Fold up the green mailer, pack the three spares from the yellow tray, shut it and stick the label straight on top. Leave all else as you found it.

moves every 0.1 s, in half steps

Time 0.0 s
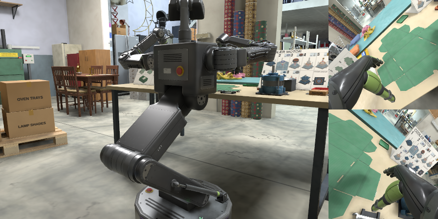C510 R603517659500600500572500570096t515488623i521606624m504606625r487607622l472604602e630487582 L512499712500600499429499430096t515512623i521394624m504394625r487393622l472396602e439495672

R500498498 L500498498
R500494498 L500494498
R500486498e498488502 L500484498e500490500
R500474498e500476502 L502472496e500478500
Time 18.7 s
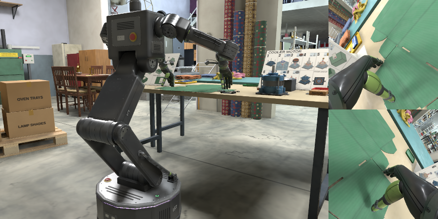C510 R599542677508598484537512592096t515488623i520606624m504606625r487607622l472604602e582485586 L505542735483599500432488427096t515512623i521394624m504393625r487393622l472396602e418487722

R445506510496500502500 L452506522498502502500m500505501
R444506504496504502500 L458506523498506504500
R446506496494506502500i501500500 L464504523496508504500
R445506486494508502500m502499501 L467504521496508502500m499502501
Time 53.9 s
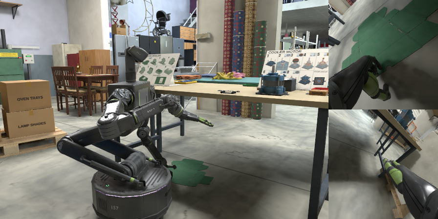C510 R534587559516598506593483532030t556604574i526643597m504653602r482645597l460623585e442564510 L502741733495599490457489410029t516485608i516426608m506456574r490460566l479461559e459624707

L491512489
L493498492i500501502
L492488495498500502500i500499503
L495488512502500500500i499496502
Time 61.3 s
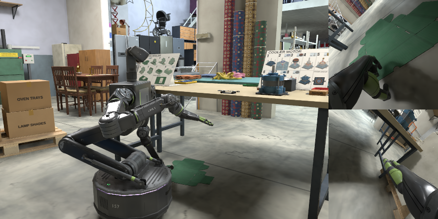C510 R535587563516598505593483532030t556604574i526643597m504653602r482645597l460623585e442564513 L500740741501600503455503411031t516485608i516422609m506457573r490459565l479462558e459624709

L498506496l500499501
L500508498
L500508500
L500508502
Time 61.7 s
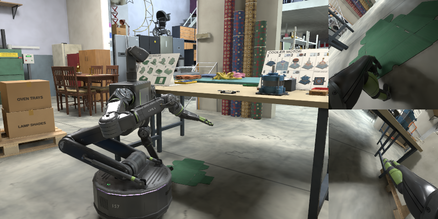C510 R535587563516598506593483532030t556604574i526643597m504653602r482645597l460623585e442564513 L500742740502600504455504411032t516486608i516421609m506457574r490460566l478461559e461625709

L500506502
L502504500
hold
hold
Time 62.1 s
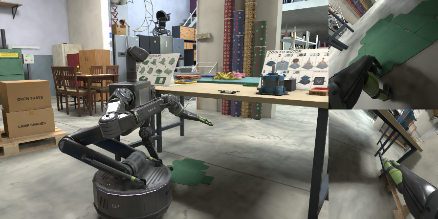C510 R535587563516598506593483532030t556604574i526643597m504653602r482645597l460623585e442564513 L500742740502600504456505411032t515486608i516421608m506457574r490460566l478461559e463625709

L502500502496500502500t500500501
L505492508492502505500
L509490515494502504500i499498501
L512494521496500502500i499499500
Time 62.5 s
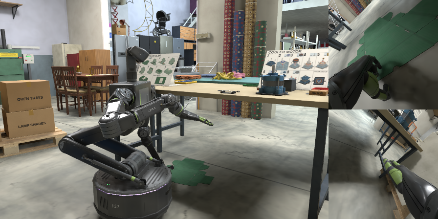C510 R535587563516598506593483532030t556604574i526643597m504653602r482645597l460623585e442564513 L500741741500600501455501411032t515486608i516421609m506457574r490460566l478461559e460625710

L512500521496500502500
L508502519496500502500i500501500
L505504512
L504506506
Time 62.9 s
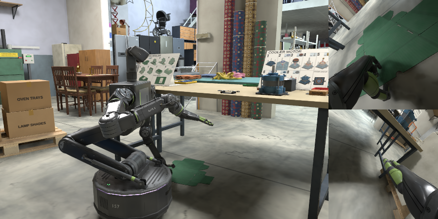C510 R535587563516598506593483532030t556604574i526643597m504653602r482645597l460623585e442564513 L502741746499600498455498411032t515486609i516421609m506457574r490460566l478461559e464624712

L502506502
L500508500i500499501
Li499498501
Li499497502
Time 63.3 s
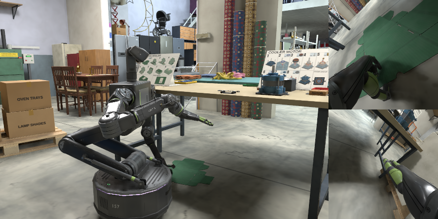C510 R535587563516598506593483532030t556604574i526643597m504653602r482645597l460623585e442564513 L503742746499600499455499411030t515486609i516423607m506457574r490460566l478461559e466624713

L500504496i499496503
Li499495503
Lt501496498i500504501
L502504498t501495498
L502504500i501505500
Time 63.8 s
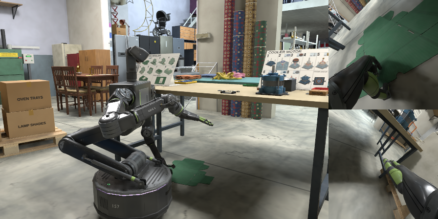C510 R535587563516598506593483532030t556604574i526643597m504653602r482645597l460623585e442564513 L503742747499600499455499411028t516484607i516425607m506457574r490460566l478461559e466624713

L502504500t500501500i501505500
L502504502
Li500504501
L502502502i500504501
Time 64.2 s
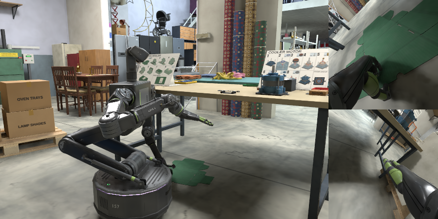C510 R535587563516598506593483532030t556604574i526643597m504653602r482645597l460623585e442564513 L503742747499600498455498411027t516486608i517429606m506457574r490460566l478461559e467624713

L502502502
L502502502i500504501
L502502502i500504501
L502502502
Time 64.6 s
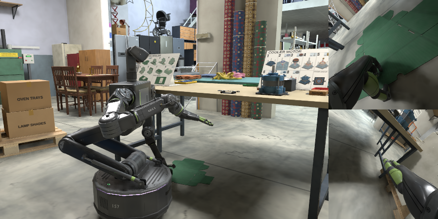C510 R535587562516598506593483532030t556604574i526643597m504653602r482645597l460623585e442564513 L503742747499600498455498411027t516487608i517433607m506457574r490460566l478461559e468624713

Li500504501
hold
Li500504501
hold
Li500504501
Li500502501
Lt500490499i501505498m500500499r500500499l501500499
Lt501482497i502511495m500500497r500500497l501500497
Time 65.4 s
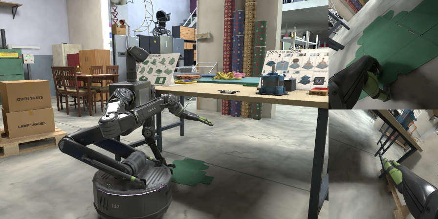C510 R535587563516598506593483532030t556604574i526643597m504653602r482645597l460623585e443564513 L503742748499600498455498411023t516486608i518437607m506457574r490460566l478461559e468624713

Lt502477494i503515491m500500497
Lt502485496i502510495m500500497r500500497l501500497
Lt502487494i502510497m500500497r500500497l501499498
Lt501492496i501508500m500500497l501499498
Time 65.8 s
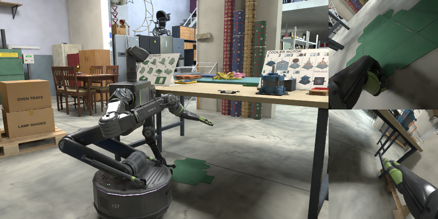C510 R535587563516598505593483532030t556604574i526643597m504653602r482645597l460623585e442564513 L503743748499600498455498411000t518464603i521451600m506457570r490460562l479460555e469624714

Lt500504503i499497507m500499505r500500504l500501504
Lt500500503i499497506r500500505l500501505
Lt500498502
L500500500
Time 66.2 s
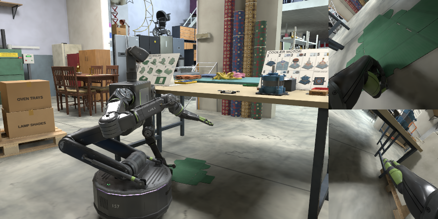C510 R535587563516598506593483532030t556604574i526643597m504653602r482645597l460623585e442564513 L503742748499600498455498411000t518465606i520451606m506456574r490460566l479461559e468624713

L502502502t500496501
Lt500496501
L500502502500500500500t500499501
Lt501494497i501506497m500500498r500500499l500500499
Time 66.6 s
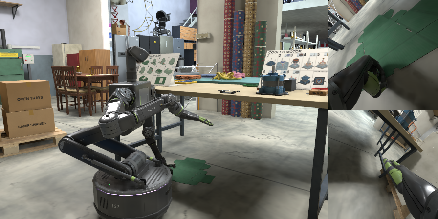C510 R535587562516598506593483532030t556604574i526643597m504653602r482645597l460623585e442564513 L504742748499600498455498411000t517463606i520450606m506456574r490460566l479461559e469624714

Lt502487493i502512493m500500497r500500497l500500497
Lt503482489i504515489m500500497l501500497
L500502500500500500500t502481490i503514490m500500497r500500497
Lm500500497r500500497l501499498
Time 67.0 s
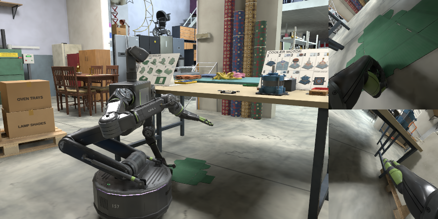C510 R535587563516598506593483532030t556604574i526643597m504653602r482645597l460623585e442564513 L504742748499600498455498411000t518462605i520452606m506456571r490460563l479461557e469624714

Lm500500497l501500498
Lt503481489m500500497r500500497l500500498
Li503514489m500500497l500500498
Lm500500497r500499497l500500498
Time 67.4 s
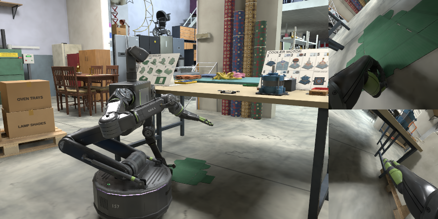C510 R535587563516598506593483532030t556604574i526643597m504653602r482645597l460623585e442564513 L504742748500600498455498411000t518462605i520452606m506456567r490460560l479460554e469624714

Lt503482489m500500497r500499497l500499498
Lt502487493i502509493m500500497l500499498
Lt501492496i501505496m500500497r500499497l500499498
Lt500497498i500500499m500499497l500499498
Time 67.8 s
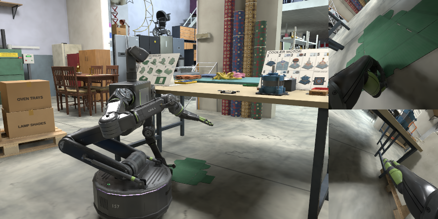C510 R535587563516598506593483532030t556604574i526643597m504653602r482645597l460623585e442564513 L504742748500600498455498411000t518462605i520452606m507456563r490459556l478459551e469624714

Lt500499500i500498501
Lt500500501i500498501m500500502r499499501l500499501
Lt500499500i500499501m500501504r499499503l501500503
Lt501491496i501506497m500501505r500500504l501501503
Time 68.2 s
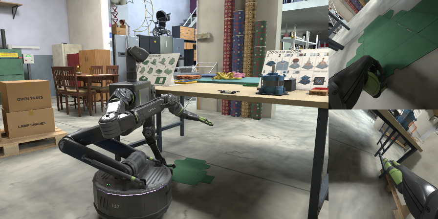C510 R535587563516598506593483532030t556604574i526643597m504653602r482645597l460623585e442564513 L504743748499600498455498411000t517462605i520451606m507456564r490458557l478459552e469624714

L500492498t502484491i502512492m500500502r500500502
L500478498t503482489i503514490m500499500r500500499l500500499
L498462496m500499498r500499498
L496452494t503483489r500499498
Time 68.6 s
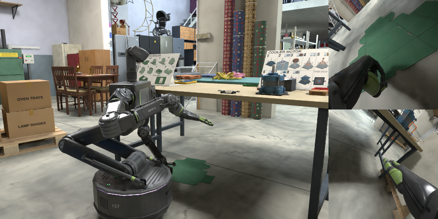C510 R535587563516598505593483532030t556604574i526643597m504653602r482645597l460623585e442564513 L504737747499600498455498411000t517461605i520451606m507455564r490458557l478459552e459624712

L493462492i503515489m500500498l500499499
Lr500499499
L500498500t503483489
Lt503484489
Lt502488493i502510493m500499498r500499498l500499498
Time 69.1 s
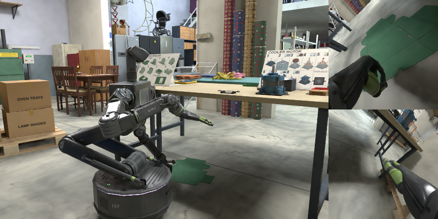C510 R535587563516598505593483532030t556604574i526643597m504653602r482645597l460623585e442564513 L503733747499600498455498411000t517460605i520451606m507455563r490457556l478458551e452623712

Lt501493496i501506496m500499497
Lt501498498i501501499r499499498
L500502500t500501499i500499500m500500499
Lt500501500m500501503r500501502l501501502
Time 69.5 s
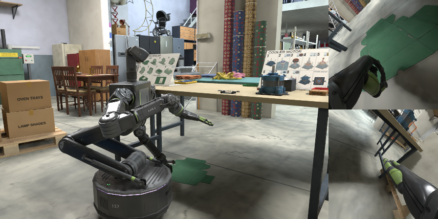C510 R535587563516598506593483532030t556604574i526643597m504653602r482645597l460623585e442564513 L503734747499600498455498411000t517461605i520450607m507454560r490456554l478457549e452623712

Lt500501500i499499500m500501505r500502504l501502504
Lt500499500i500501500m500501506r500502504l501502504
Lt502492495i502507495r500501503l501501503
Lt502489494i501505501
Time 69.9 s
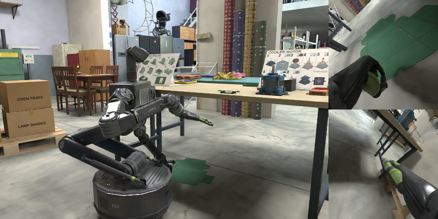C510 R535587563516598506593483532030t556604574i526643597m504653602r482645597l460623585e442564513 L503734747499600498455498411000t517461605i520450606m507456566r490458559l478459553e452623712

Li501494505
Li500488506
Lt501491494i500488506
Li501488505
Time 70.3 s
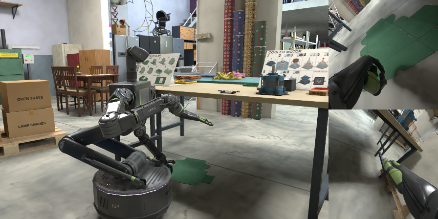C510 R535587563516598506593483532030t556604574i526643597m504653602r482645597l460623585e442564513 L503734747499600498455498411000t519454601i520441612m507456567r490458560l479459554e452623712

Lt500498499i501487504
Lt500498500i501487504
Li501487503
Li501487502
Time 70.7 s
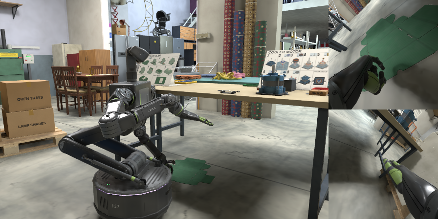C510 R535587563516598506593483532030t556604574i526643597m504653602r482645597l460623585e442564513 L503734747499600498455498411000t519450599i521425618m507456567r490458560l479459554e452623712

Li500487501
Li500486500
Li500486499
Li501486498
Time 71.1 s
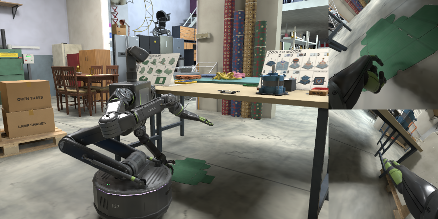C510 R535587563516598506593483532030t556604574i526643597m504653602r482645597l460623585e442564513 L503734747499600498455498411004t519450599i522405619m507456567r490458560l479459554e452623712

Li501489498
L504498500i501492499
L508496501500500498500i500495500
L514494503502502494500i500496500
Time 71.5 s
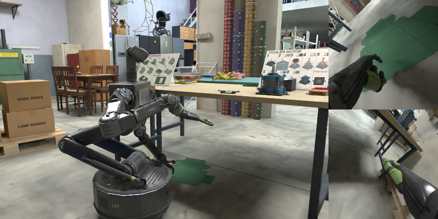C510 R535587563516598506593483532030t556604574i526643597m504653602r482645597l460623585e442564513 L504733747500600498455499411010t519449599i523393617m507456567r490458560l479459554e452623712

L518492503501504492500i500496500
L524490502501504490500i500495500
L530486504503504486500i500495499
L536484499503506484500i500495499
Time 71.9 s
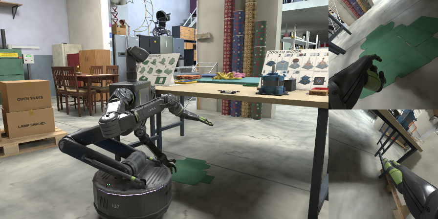C510 R535587563516598506593483532030t556604574i526643597m504653602r482645597l460623585e442564513 L508732748507600500453503412013t519449599i523387617m507456567r490458560l479459554e453623712

L538482497501508484500i501495499e503502490
L540482495499508484500i501496499e503502490
L540482493499510484500i501496499e502502494
L541480491499512482500i500496498e502502494
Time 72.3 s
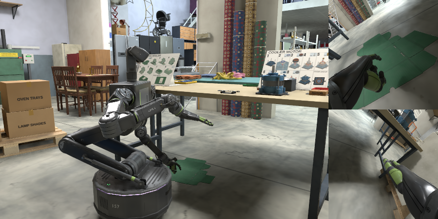C510 R535587563516598506593483532030t556604574i526643597m504653602r482645597l460623585e442564513 L519728747520598499448510415016t519449599i524381616m507456567r490458560l479459554e454624710

L539480487495512484500i500496498e504502494
L537482483493512487500i500496498e504500494
L535484481493512488500e506502496
L529488480491512493500i500498499e504502494
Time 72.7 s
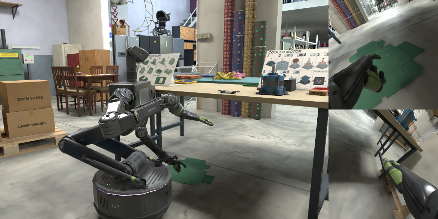C510 R535587563516598506593483532030t556604574i526643597m504653602r482645597l460623585e442564513 L527724743530595492441512420019t519449599i524375613m507456567r490458560l479459554e455624709

L523492480492512497500i500498499e504502494
L515496481492512501500i500498499e504502494
L511500483490510503500i500498499
L505502488490506507500i500498499e506502496
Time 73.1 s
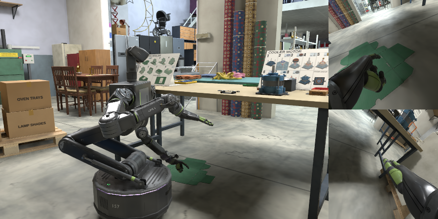C510 R535587563516598506593483532030t556604574i526643597m504653602r482645597l460623585e442564513 L531723738529594483435507424020t519449599i524373612m507456567r490458560l479459554e456624707

L497506492493504511500i500498499e505502492
L490510497495502514500i500498499e505502490
L486510503497500516500i500498499e505502492
L485508509499496516500e506502494
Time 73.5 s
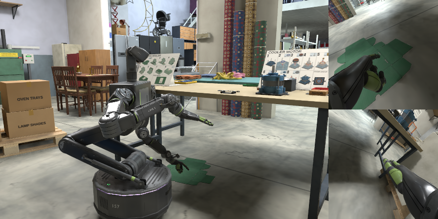C510 R535587563516598506593483532030t556604574i526643597m504653602r482645597l460623585e442564513 L529725737520596479434497425021t519449599i524370610m507456567r490458560l479459554e457625706

L483508513501494516500e506502494
L479508518503492518500e506502494
L478506522503490518500e506502494
L478504526505488516500e506502494
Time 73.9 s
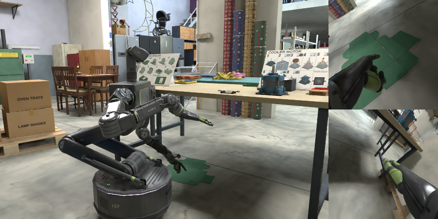C510 R535587563516598505593483532030t556604574i526643597m504653602r482645597l460623585e442564513 L524727741509598481439490421022t519449599i524369610m507456567r490458560l479459554e458625705

L480502526509488513500e506502494
L482500525509490513500e504502494
L482498525509490511500e504502496
L484498523509490509500e504500496
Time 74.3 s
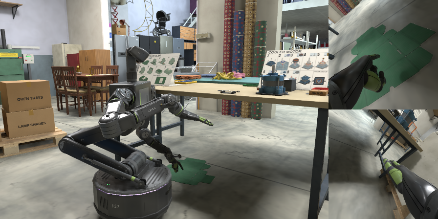C510 R535587563516598505593483532030t556604574i526643597m504653602r482645597l460623585e442564513 L519727747501599488447490416022t519449599i524369610m507456567r490458560l479459554e459625704

L488498521509492507500e504500496
L491498517506492506500e504502496
L491498513506494504500e502500496
L495498508504496504500
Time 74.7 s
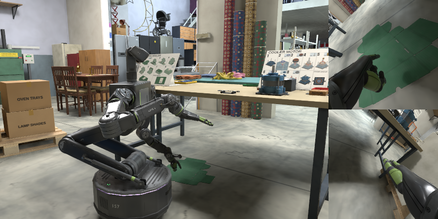C510 R535587563516598505593483532030t556604574i526643597m504653602r482645597l460623585e442564513 L516726751498600493452493413022t519449599i524369610m507456567r490458560l479459554e459625703

L496498504
hold
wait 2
Li500501501
Lt500506508i499506504m499502508r500501502
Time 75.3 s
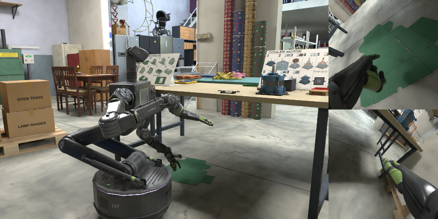C510 R535587563516598506593483532030t556604574i526643597m504653602r482645597l460623585e442564513 L516726752497600494453493412022t519449599i524370610m507456567r490458560l479459554e459625703

Lt498526523i498512508m499498529r500505518l501505507
Lt497550524i498516509m498467552r498485551l500502531
Lt497552514i498517509m498443547r497449558l497476551
Lr498438538l491438540
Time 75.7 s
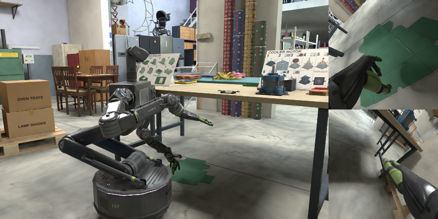C510 R535587563516598506593483532030t556604574i526643597m504653602r482645597l460623585e442564513 L516726752497600494453493412058t516486625i522384620m504440613r489456599l480465577e459625703

Lt500516497i499507503r500455510l493440516
Lt500507498m500486499r500481499l498463495
Lr500490499l500487494
Lr500493499l501494497
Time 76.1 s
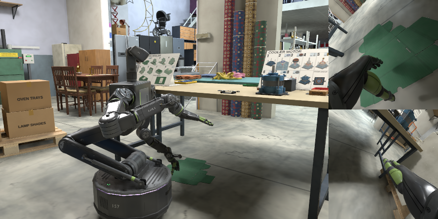C510 R535587563516598505593483532030t556604574i526643597m504653602r482645597l460623585e442564513 L516726752497600494453493412096t515511623i521394624m504397625r488399622l472401605e459625703

Lm500498500l500496498
hold
hold
hold
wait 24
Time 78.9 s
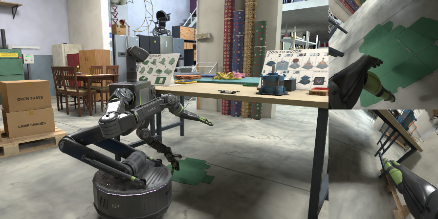C510 R535587563516598506593483532030t556604574i526643597m504653602r482645597l460623585e442564513 L516726752497600494453493412096t515512623i521394624m504394625r488393621l472397603e459625703

L492524505
L485546507
L485548507502498500500
L487538507
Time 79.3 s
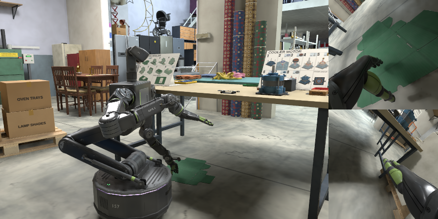C510 R535587563516598506593483532030t556604574i526643597m504653602r482645597l460623585e442564513 L513733753497600494453493412096t515512623i521394624m504394625r488393621l472397603e466626704

L492528505
L498520502
L502512498
hold
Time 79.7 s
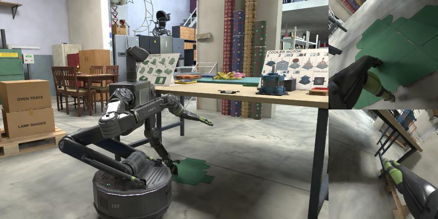C510 R535587563517598506593483532030t556604574i526643597m504653602r482645597l460623585e442564513 L513737753498600495453495412096t515512623i521394624m503395625r488393621l472397603e475626704

Lm501498501
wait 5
Lm502499501
hold
hold
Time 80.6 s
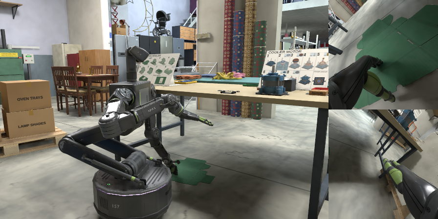C510 R535587563516598506593483532030t556604574i526643597m504653602r482645597l460623585e442564513 L513737753497600496454495412096t515512623i521394624m504394626r488393621l472397603e475626703

Lm502498501
hold
hold
hold
hold
hold
Lm501497500
hold
hold
hold
hold
Lm501497499
hold
hold
hold
hold
Lm502498501
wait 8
Lm501497501
hold
hold
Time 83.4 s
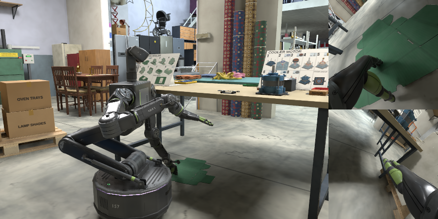C510 R535587563516598506593483532030t556604574i526643597m504653602r482645597l460623585e442564513 L513737753497600496454495412096t515512623i521394624m504394626r488393621l472397603e475626703

Lm501497500
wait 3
L493508485
L486508471
L483506465m501501500
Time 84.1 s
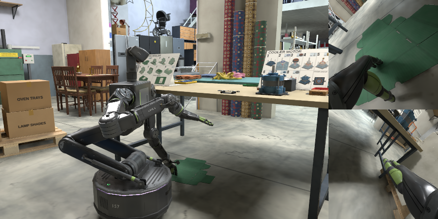C510 R535587563516598506593483532030t556604574i526643597m504653602r482645597l460623585e442564513 L511738750497600496453495412096t515512623i521394624m504388625r488393621l472397603e473626700

L481506467e471502486
L481506467m500505501e469500490
L481506465m500507501e471500488
L481506463m500508501e475498486
